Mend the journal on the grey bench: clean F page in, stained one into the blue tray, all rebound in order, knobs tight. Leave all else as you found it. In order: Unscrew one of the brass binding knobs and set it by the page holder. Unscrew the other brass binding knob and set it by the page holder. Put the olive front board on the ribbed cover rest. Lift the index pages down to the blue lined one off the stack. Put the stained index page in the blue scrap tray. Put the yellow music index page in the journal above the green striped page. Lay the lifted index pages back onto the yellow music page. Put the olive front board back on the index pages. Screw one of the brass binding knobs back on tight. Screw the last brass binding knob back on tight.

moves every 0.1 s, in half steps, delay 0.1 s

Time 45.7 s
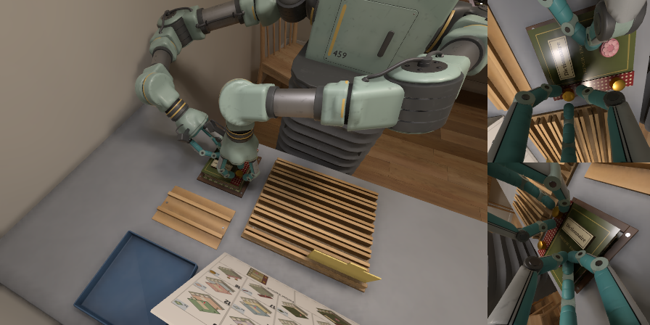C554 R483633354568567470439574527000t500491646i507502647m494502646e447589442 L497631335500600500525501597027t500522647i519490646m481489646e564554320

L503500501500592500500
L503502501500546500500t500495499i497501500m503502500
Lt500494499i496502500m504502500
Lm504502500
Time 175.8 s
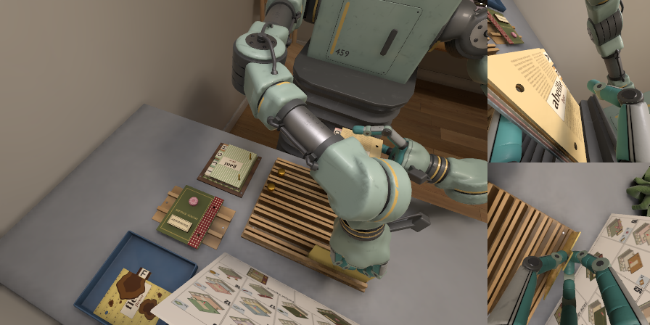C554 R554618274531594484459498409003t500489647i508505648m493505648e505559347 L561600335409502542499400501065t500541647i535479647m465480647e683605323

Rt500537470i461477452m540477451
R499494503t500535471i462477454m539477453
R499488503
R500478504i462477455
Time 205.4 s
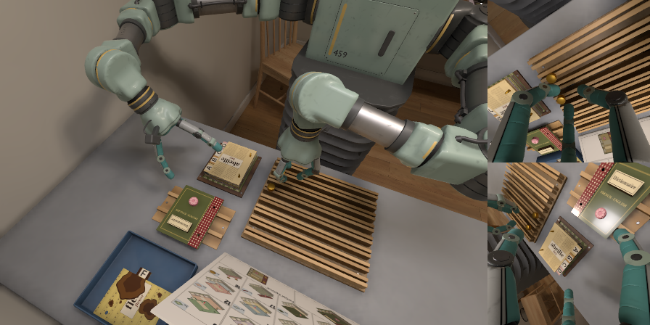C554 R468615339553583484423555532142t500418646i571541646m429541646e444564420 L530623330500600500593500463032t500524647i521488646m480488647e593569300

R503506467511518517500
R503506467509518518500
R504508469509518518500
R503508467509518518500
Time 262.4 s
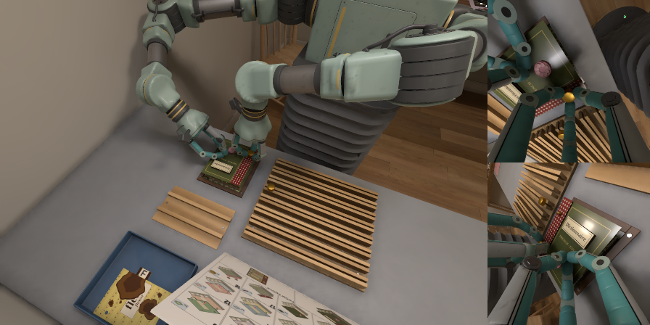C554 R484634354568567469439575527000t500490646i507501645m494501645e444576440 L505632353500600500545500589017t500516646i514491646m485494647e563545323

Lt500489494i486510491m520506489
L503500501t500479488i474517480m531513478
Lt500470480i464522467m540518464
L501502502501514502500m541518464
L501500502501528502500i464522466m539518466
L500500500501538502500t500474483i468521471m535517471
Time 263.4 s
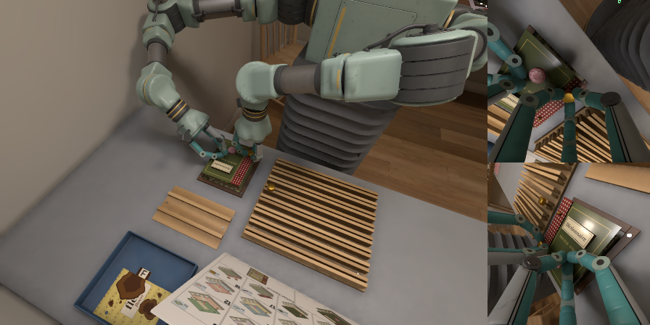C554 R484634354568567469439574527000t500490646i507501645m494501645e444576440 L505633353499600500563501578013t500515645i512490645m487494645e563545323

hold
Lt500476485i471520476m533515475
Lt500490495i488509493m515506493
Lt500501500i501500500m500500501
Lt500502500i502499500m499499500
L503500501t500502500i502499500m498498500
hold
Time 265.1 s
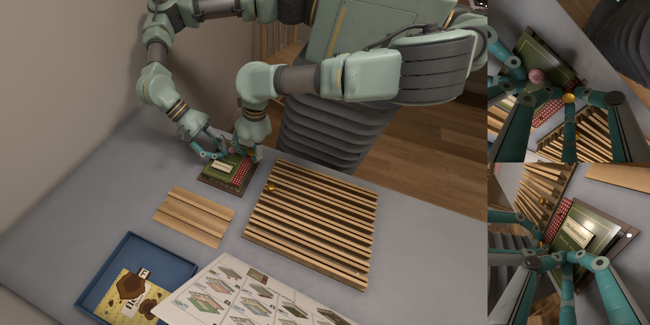C554 R484634354568567469439575527000t500490646i506501645m493501645e444576440 L505633353500600500563501578020t500519645i514489646m484493645e563545323

L503490501501402502500m500501500
L503498501500428500500t500500501i501500500m498499501
L503502501t500501502i500503501m501499501
L501504502500490500500t500499502i499504501m503500501
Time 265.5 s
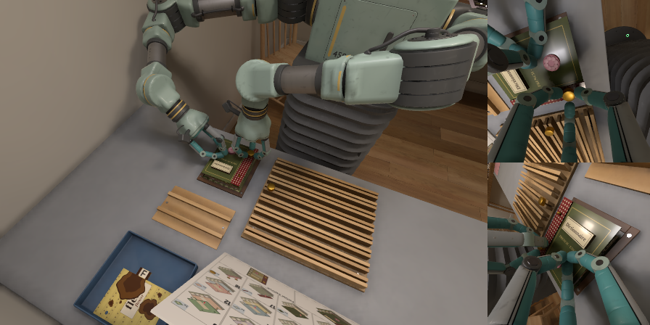C554 R484634354568567469439575527000t500490646i506501645m493501645e444575440 L505632353499600500514500599021t500518645i515489646m483492645e563546322

Lt500497501i498503501
Lt500496500i496503500m504502500
Lt500499500i499501500m501500500
Lt500496498i494504497m506503497
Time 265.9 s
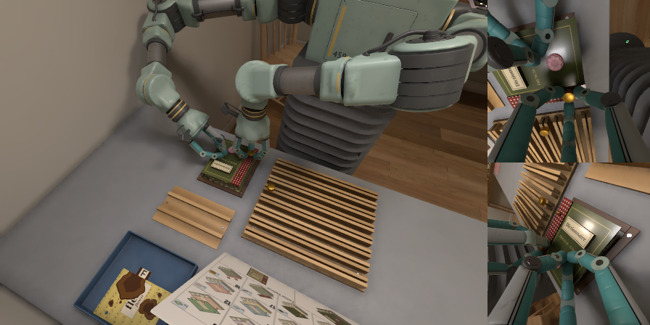C554 R484634354568567469439575527000t500490646i506501645m493501645e444575440 L505632353500600500510500600016t500517646i513492647m486492646e563547322

Lt500492496i490506494m511506494
Lt500489495i486508492m514508492
Rm503502499 L503498501500502500500
L503498501500516500500
L504498500500530500500
L504498500500530500500
hold
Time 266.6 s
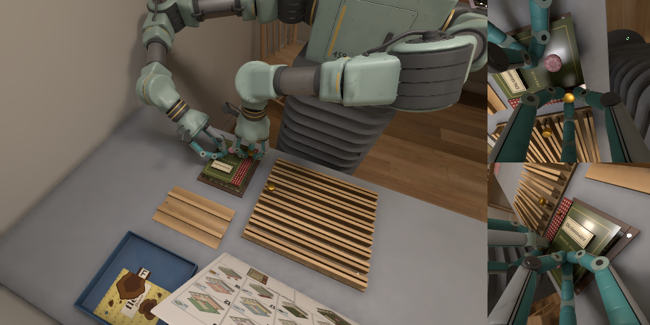C554 R484634354568567469439575527000t500490646i506501645m493501645e444575440 L505632353500600500518500598015t500516646i512492646m486493646e563547322

hold
Li488510492m514505493
hold
Lt500488494i486512490m517507491
L503500501t500478487i474518479m528513480
L503500501500502500500t500469479i465523466m537519467
L503500501500514500500t500469478i464524465
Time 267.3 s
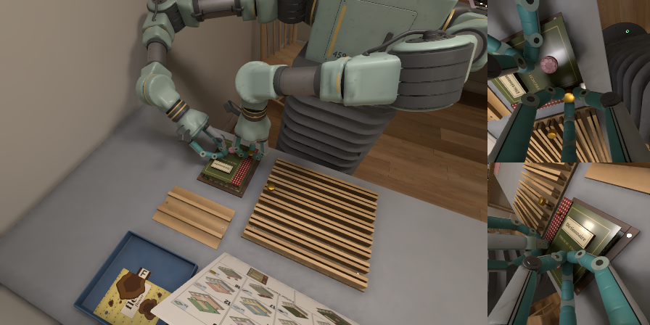C554 R484634354568567469439575527000t500490646i506501645m493501645e444575440 L505633353500600500525500597014t500515646i512491646m486494645e563546322

L503500501500526500500t500474483i469521472m533516474
Ri498501499 L503500501500536500500t500479488i474519479m528512481
L503500501498538501500t500478487i473521477m530513479
L503498501498528501500t500475484i471523473m534514474
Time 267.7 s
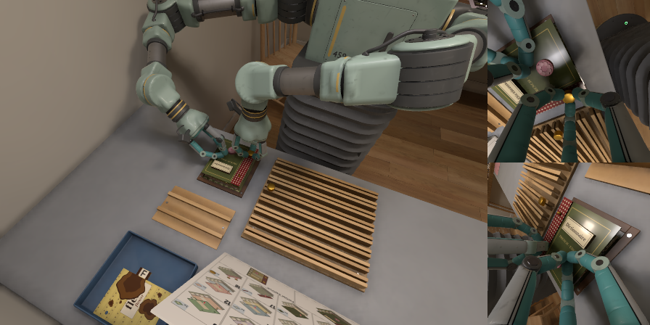C554 R484634354568567469439575527000t500490646i506501645m493501645e444575440 L505633353500600500539500592014t500515645i511490645m486495645e563546322

Lt500472481i468525468m537515469
Lt500471480i467526466m539516467
hold
hold
L502498499500514500500
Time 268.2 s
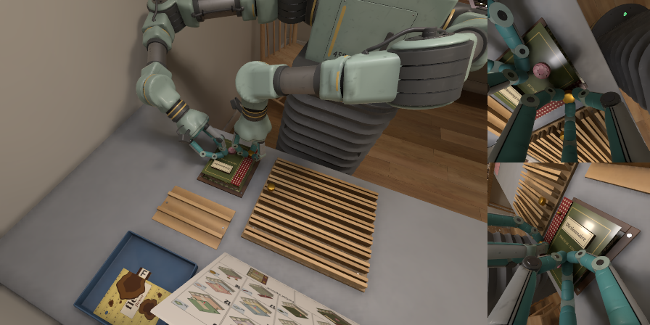C554 R484634354568567469439575527000t500490646i507501645m493501645e444575440 L505633353499600500548501588013t500515645i511490645m486495645e563546323

L502498499500526500500
L502498499500526500500i468527466m539515467
hold
hold
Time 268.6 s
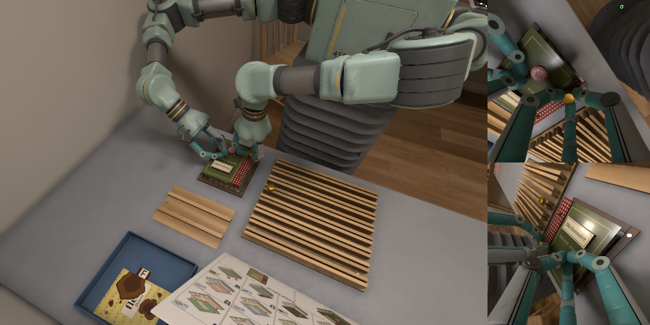C554 R484634354568567469439575527000t500490646i507501645m493501645e444575440 L505633353500600500558500582013t500515645i511491645m486495645e563546323

hold
L503498501500514500500i468528467m540514467
Rm503502500 L504498500500524500500
L504498500500524500500
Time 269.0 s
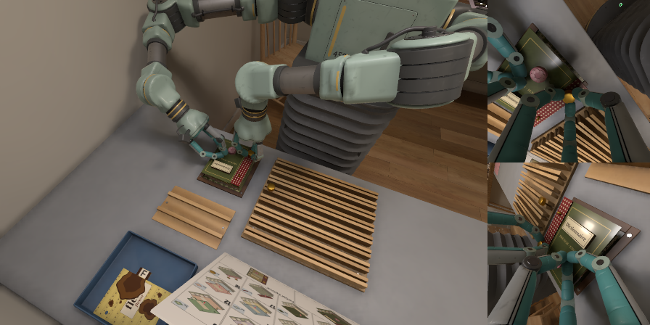C554 R484634354568567469439575527000t500490646i507501645m493501645e444575440 L505633353500600500561500579013t500515645i511491645m486495645e563546323

hold
Li469529466m540513467
hold
hold
L502498499500516500500
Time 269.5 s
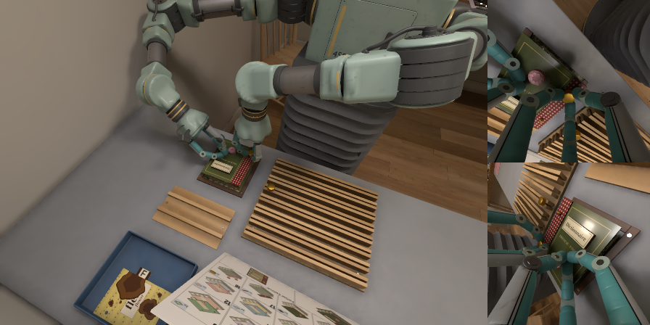C554 R484634354568567469439575527000t500490646i507501645m494501645e444575440 L505633353500600500567500574013t500515645i511490645m486495645e563546323

L502498499500528500500t499471480i469530466m540512467
L502498499500526500500
Lt499471480i469531466m540510468
Ri497501500
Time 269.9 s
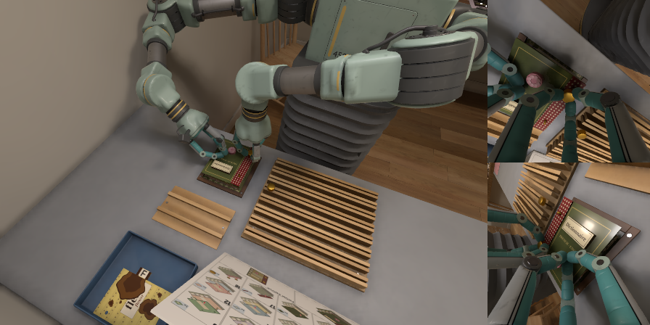C554 R484634354568567469439574527000t500490646i507501645m494501645e444575440 L505633353500600500575500566013t500515645i511489645m487496645e563545323

hold
Lt499471480i470533466m540508469
Ri497501499 Lt499477486i473526474m533509476
Lt500492496i490509494m512503494
Lt500501500i501500500m499500500
Lt500502500i502499500m499498500
Lt500502500i503499500m498498500
L503500501
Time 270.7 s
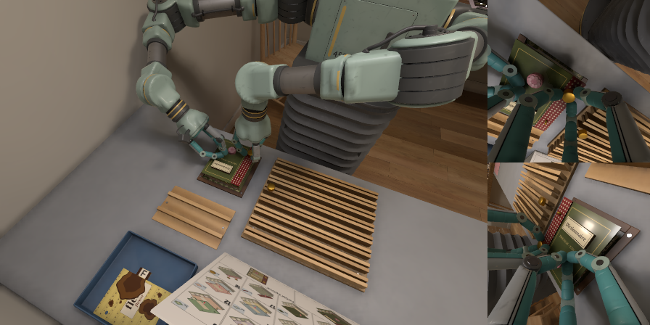C554 R484634354568567469439574527000t500490646i506501645m493501645e444575440 L505633353500600500576500565018t500517646i512488646m484496645e563545323

Lt500501500m500498500
hold
L503498501t500501500
L503492501
L503484501
L503476501
L503472501500492500500t500503500i504498500m497497500
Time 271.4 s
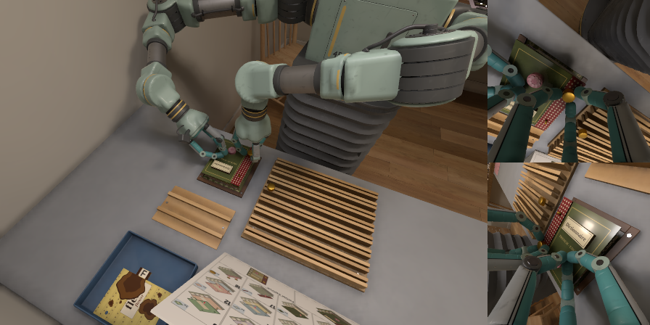C554 R484634354568567469439575527000t500490646i506501645m493501645e444575440 L505632353500600500576500565020t500519645i514488646m484494645e563545323

L503470501500454500500t500504501i505499501m496496501
L503468501500408500500t500504501i506500501m496495501
L506470494501374502500t500503501
L510474488501364502500
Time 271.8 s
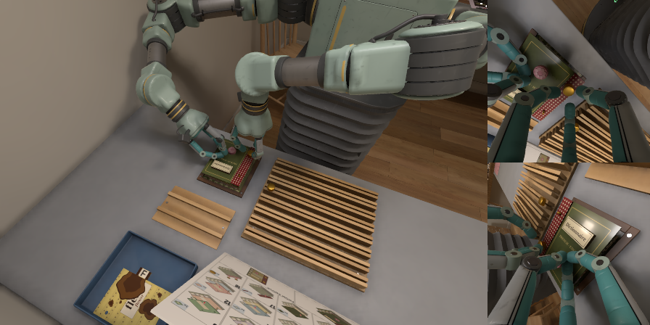C554 R484634354568567469439575527000t500490646i506501645m493501645e444575440 L505628353500600500566500575027t500522646i517487646m481492646e564542323

L514482479500362500500m499498500
L515488476500362500500i501500500
L515492474500362500500
L516496475500362500500
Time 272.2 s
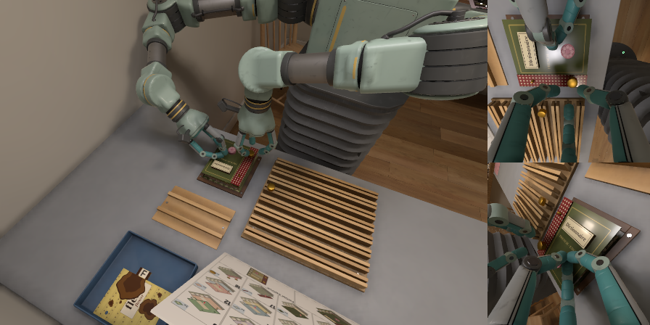C554 R484634354568567469439575527000t500490646i506501645m493501645e444575440 L507624351500600500490500599031t500524646i520487647m479488646e567540321

L517498473500362500500
L517498473500360500500
L517498473500360500500
L515498474501362502500
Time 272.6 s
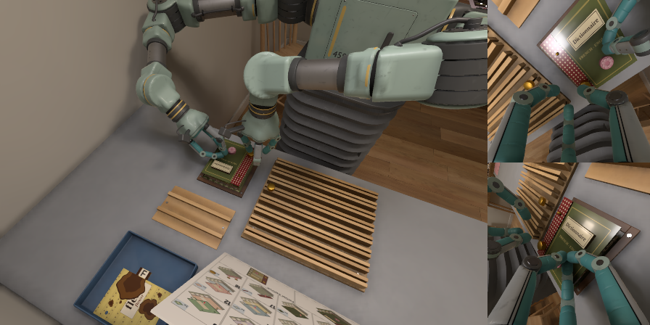C554 R484634354568567469439575527000t500490646i506501645m493501645e444575440 L509624346500600500419500559032t500524646i521487647m479488646e570541317

L515500474501362502500e518520479
L517500473500362500500e520522478
L517500473500360500500
L517498473500362500500
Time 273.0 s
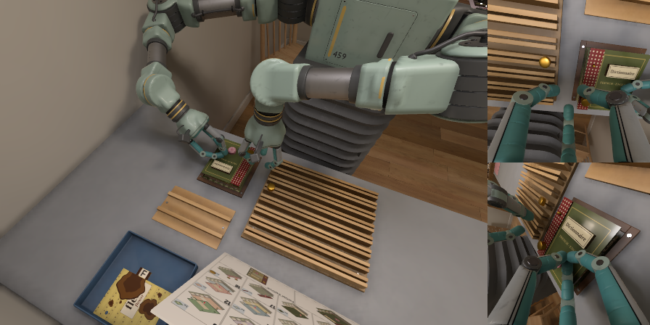C554 R484634354568567469439575527000t500490646i506501645m493501645e444576440 L511624341499600500402499478032t500524646i521487647m479488646e574544313

L515498474500362500500
L515498474500362500500
L515498474500362500500
L515498474501362502500
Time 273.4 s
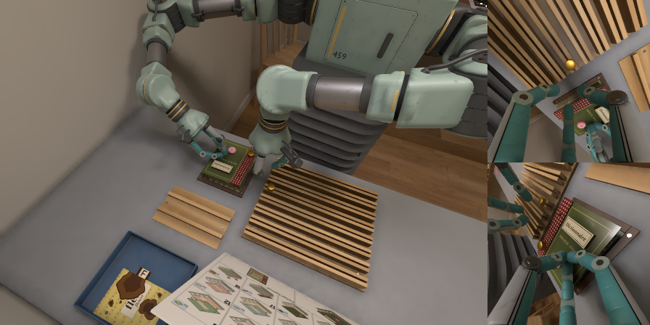C554 R484634354568567469439574527000t500490646i506501645m493501645e444575440 L514624335500600500461500408032t500524646i521487647m479488646e578546310

L517498473501362502500
L517500473500360500500
L517502473502360499500
L515504476502362499500
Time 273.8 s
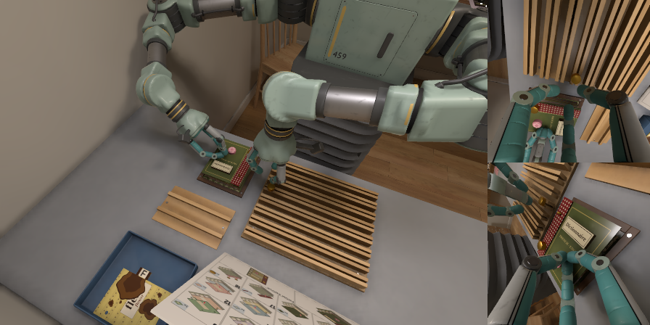C554 R484634354568567469439574527000t500490646i506501645m493501645e444575440 L517624330499600500543500410032t500524646i521487647m479488646e582549306

L512510480500362500500
L510516488500370500500
L506514494500408500500
hold
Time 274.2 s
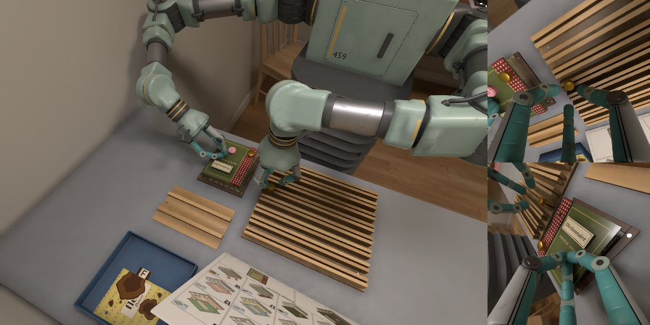C554 R484634354568567469439574527000t500490646i506501645m494501645e444575440 L519626327500600500596500472032t500524646i521487647m479488646e584554304

L502500499498486501500
hold
hold
hold
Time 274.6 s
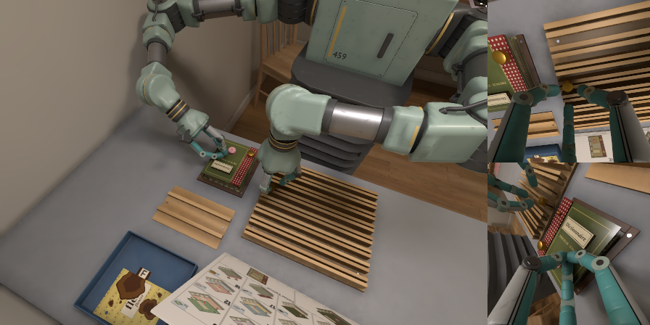C554 R484634354568567469439575527000t500490646i507501645m494501645e444575440 L519627326500600500600500493032t500524646i521487647m479488646e585556304

L502512504
L500524504502502499500t500497500i497502500m503502500
L500532504t500498499i497502499m502502499
L501528502t500494498i492505497m507504498
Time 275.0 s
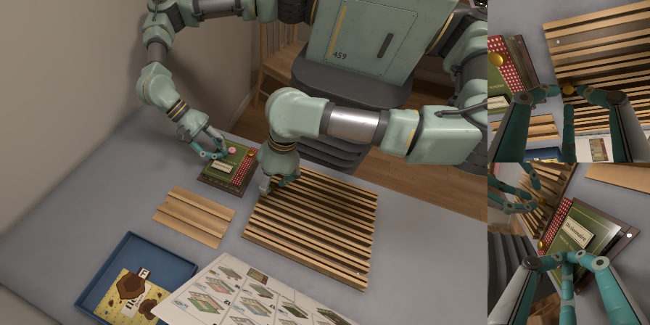C554 R484634354568567469439574527000t500490646i507501645m494501645e444575440 L519630327500600500600500492030t500523646i520488647m480488646e584558304

L503522501t500499500i499501500m501500500
L503516501t500496499i496503498m504502498
L503510501t500501502i502499502m499499502
Lt500498499i497502499m503502499
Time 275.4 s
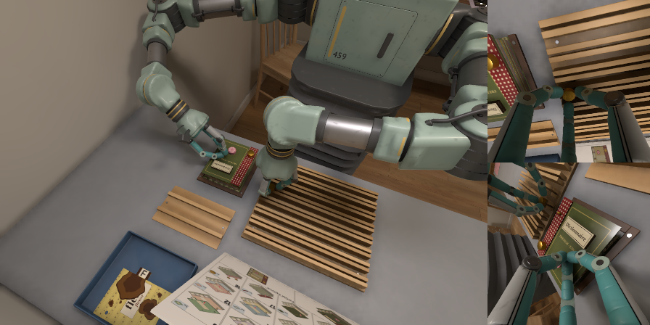C554 R484634354568567469439575527000t500490646i507501645m494501645e444575440 L519634327500600500600500492021t500519645i515491645m484490645e584561304

Rt500504498 Lt500502501i502499502m498499502
Lt500497501i498501501m501501501
Li498501501m502501501
Lt500496500i497502500m503502500
Lt500494500i495503500m504503500
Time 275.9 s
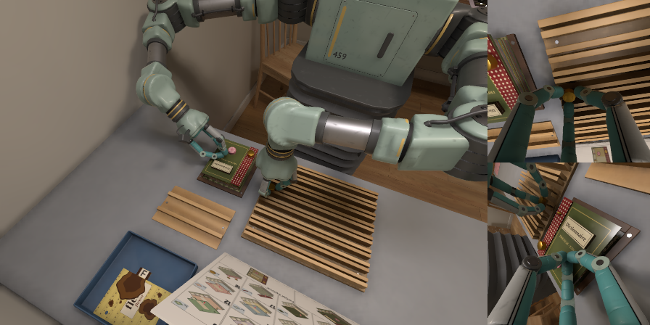C554 R484634354568567469439574527000t500490646i507501645m494501645e444575440 L519634327500600500600500492020t500518647i515491647m484491647e584561304

Lt500496498i496502498m503502498
Lt500493496i491505495m509505495
Lt500489494i487508492m514508492
Li487508492m514508492
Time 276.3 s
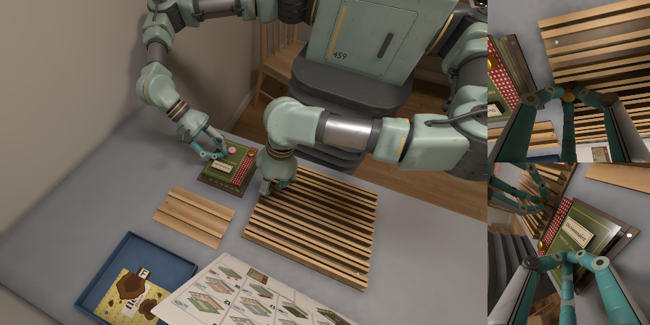C554 R484634354568567469439575527000t500490646i507501645m494501645e444576440 L519634327500600500600500492017t500516647i513492647m485491647e584561304

L503496501
L503490501
L503480501
L503468501m513506493
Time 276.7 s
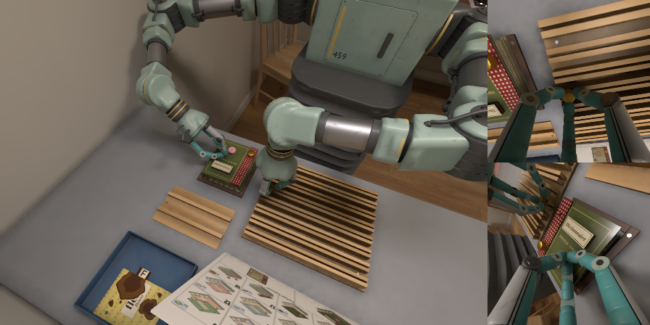C554 R484634354568567469439575527000t500490646i507501645m494501645e444576440 L519634327500600500600500492015t500516646i513492646m486492646e584561304

L503462501
L503470501
L503482501
hold
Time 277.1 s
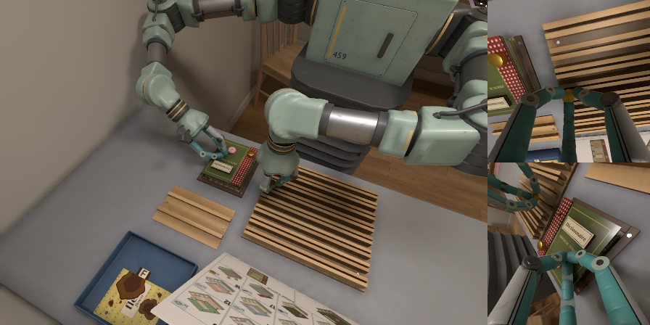C554 R484634354568567469439575527000t500490646i507501645m494501645e444575440 L519629327500600500600500492015t500516646i513492646m486492646e584558304

hold
hold
L484488508
L465480514
L444480523
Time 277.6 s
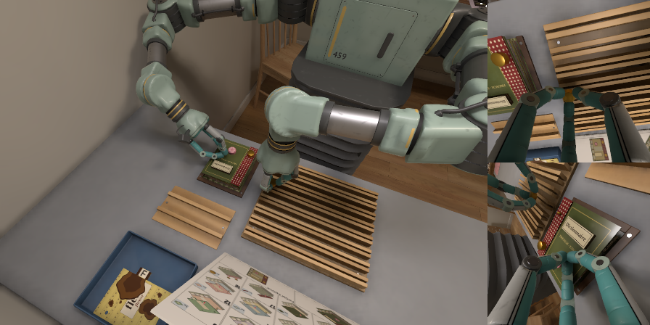C554 R484634354568567469439575527000t500490646i507501645m494501645e444575440 L519628327500600500600500492015t500516646i513492646m486492646e584557304

L437490527
L434496529
L435500528
L441508525
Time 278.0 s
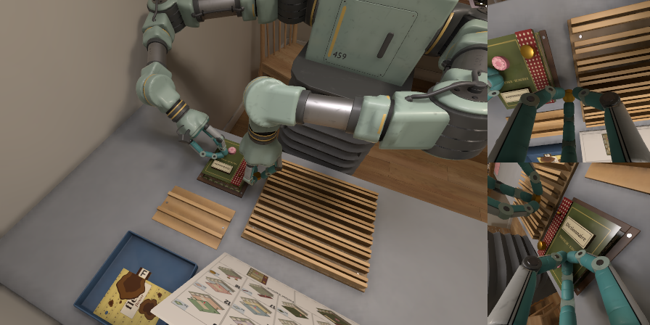C554 R484634354568567469439575527000t500490646i507501645m494501645e444576440 L507626331500600500600500492015t500515646i513492646m486492646e574556311

L449516523
L467514515
hold
L500500500
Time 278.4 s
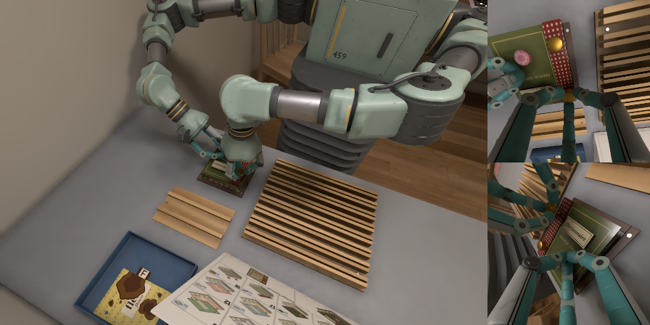C554 R484634354568567469439575527000t500490646i507501645m494501645e444576440 L497628335501600500600499492015t500515646i513492646m486492646e565559318

hold
Li488509493m514506493
hold
L503500501499498503500
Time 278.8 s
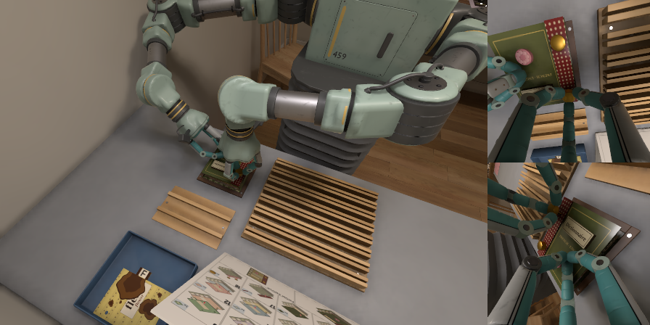C554 R484634354568567469439574527000t500490646i507501645m494501645e444575440 L497629335500600500600500492015t500515646i513492646m486492646e565559318

L503502501
L503504501
L503504501
L503504501
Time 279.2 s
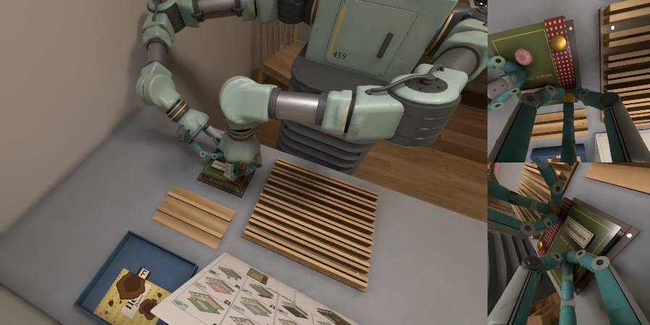C554 R484634354568567469439575527000t500490646i507501645m494501645e444575440 L497629335499600500600501492015t500516646i513493646m486491646e565560318

L503504501
L503504501
L503504501i487507493
L503502501
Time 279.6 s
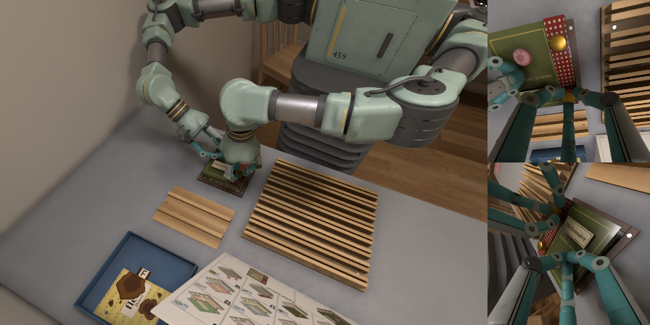C554 R484634354568567469439575527000t500490646i507501645m494501645e444575440 L497630335499600500600501493015t500516646i513493646m486491646e565560318

L503502501
hold
hold
L502498499500548500500
L502498499500594500500
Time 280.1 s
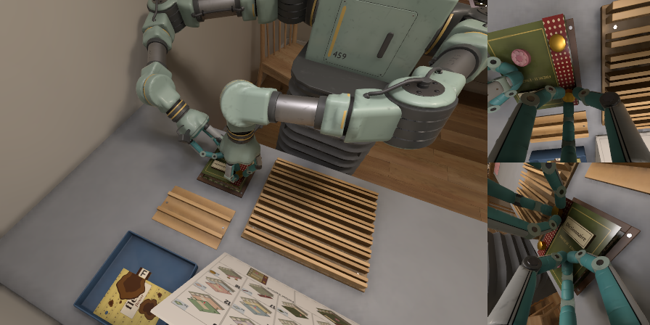C554 R484634354568567469439574527000t500490646i507501645m494501645e444575440 L497631335499600500600501493015t500516646i513492646m486492646e565561318

L502498499500630500500
L503498501498636501500
L503498501498640501500
L503498501498640501500
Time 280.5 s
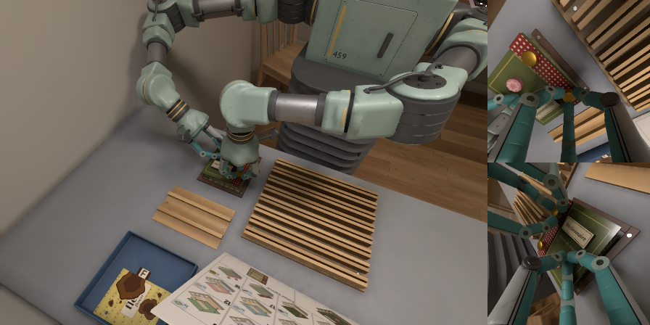C554 R484634354568567469439574527000t500490646i507501645m494501645e444576440 L497631335499600500575501434015t500516646i513492646m486492646e565558319

L503498501499640498500
L503498501499638498500
L501498502500638500500
L503498501500640500500
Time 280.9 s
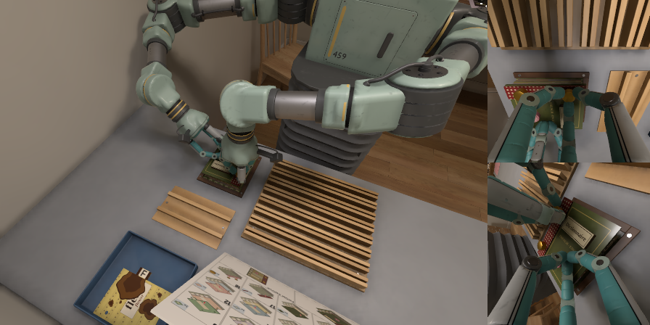C554 R484634354568567469439575527000t500490646i507501645m494501645e444576440 L497631335500600500500500400015t500516646i513492646m486492646e564555319

L503498501498640501500
Rt500504499 L503498501498640501500
L503498501500638500500
L503498501500640500500
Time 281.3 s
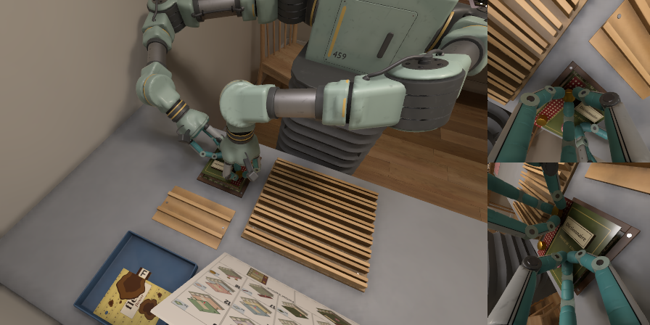C554 R484634354568567469439575527000t500490646i507501645m494501645e444575440 L497631335499600500425499434015t500516646i513492646m486492646e564553320

L503498501500640500500
L503498501498640501500
L503498501498638501500
Rt500504498 L503498501498638501500
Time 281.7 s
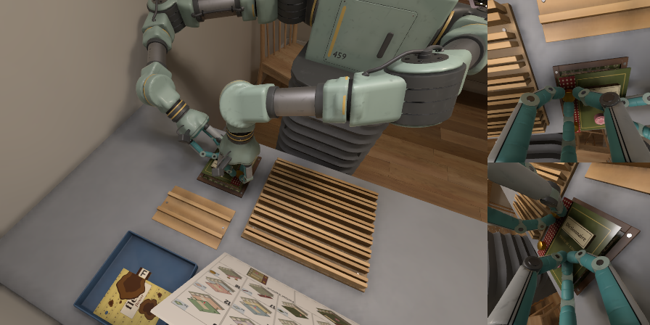C554 R484634354568567469439575527000t500490647i507501645m494501645e444575440 L497631335500600500401500513015t500516646i513492646m486492646e564552321

L503498501500640500500
L503498501500640500500
L503498501500640500500
L503498501498638501500
